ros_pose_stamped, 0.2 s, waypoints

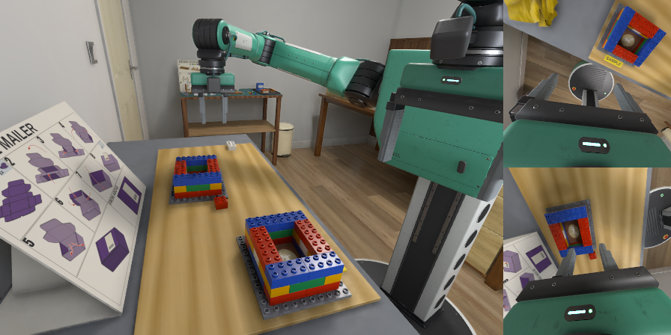R 530 -388 213, 0 -1 -100, -95 32 -1, 46. L 454 133 260, 0 0 -100, 0 -100 0, 110. Base. Camera 799 264 389, -47 -77 -42, -86 51 3
right_pose: {position: {x: 0.5298, y: -0.3879, z: 0.2126}, orientation: {x: 0.585, y: -0.811, z: 0.004, w: 0.001}}
right_gripper: {position: 0.0463}
left_pose: {position: {x: 0.4542, y: 0.1331, z: 0.2595}, orientation: {x: -1.000, y: 0.000, z: 0.001, w: 0.001}}
left_gripper: {position: 0.1100}
base: {forward: 0.0000, left: 0.0000, turn_left: 0.000}

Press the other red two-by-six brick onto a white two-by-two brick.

right_pose: {position: {x: 0.5083, y: -0.3805, z: 0.2185}, orientation: {x: 0.585, y: -0.811, z: 0.001, w: 0.004}}
left_pose: {position: {x: 0.4544, y: 0.1332, z: 0.2593}, orientation: {x: -1.000, y: 0.000, z: 0.001, w: 0.001}}
